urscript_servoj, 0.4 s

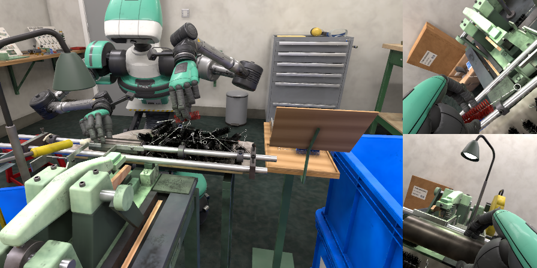R joints 79 36 -70 120 -9 -65 92, 638 14 765, 60 37 -71, 78 -7 63, 42, tips 16 20 124, 24 73 125, 7 79 125, -10 41 61, -21 40 55. L joints 106 54 -55 104 58 -94 28, 645 265 865, 3 23 -97, -99 11 0, 19, tips 15 -31 124, 24 -65 126, 6 -65 125, -10 -43 56, -22 -42 51. Torso joints 46. Base. Camera 1318 376 1092, -92 -10 -39, -10 99 -1
servoj([1.3716, 0.6347, -1.2168, 2.1008, -0.1618, -1.1295, 1.6004]) # right
rq_move(145) # right
set_thumb([0.016, 0.020, 0.124]) # right
set_index([0.024, 0.073, 0.125]) # right
set_middle([0.007, 0.079, 0.125]) # right
set_ring([-0.010, 0.041, 0.061]) # right
set_little([-0.021, 0.040, 0.055]) # right
servoj([1.8421, 0.9483, -0.9675, 1.8202, 1.0068, -1.6333, 0.4924]) # left
rq_move(206) # left
set_thumb([0.015, -0.031, 0.124]) # left
set_index([0.024, -0.065, 0.126]) # left
set_middle([0.006, -0.065, 0.125]) # left
set_ring([-0.010, -0.043, 0.056]) # left
set_little([-0.022, -0.042, 0.051]) # left
set_torso([0.046])
set_base([0.000, 0.000, 0.0000])

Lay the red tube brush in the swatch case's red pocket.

servoj([1.3731, 0.6341, -1.2150, 2.0952, -0.1496, -1.1313, 1.5984]) # right
rq_move(184) # right
set_thumb([0.016, 0.026, 0.123]) # right
set_index([0.023, 0.071, 0.124]) # right
set_middle([0.007, 0.077, 0.125]) # right
servoj([1.7391, 1.2660, -0.8545, 1.8676, 1.2276, -1.4945, 0.3438]) # left
rq_move(244) # left
set_thumb([0.016, -0.041, 0.121]) # left
set_index([0.023, -0.059, 0.124]) # left
set_middle([0.006, -0.060, 0.124]) # left
set_little([-0.021, -0.042, 0.051]) # left
set_base([0.000, 0.000, 0.0001])
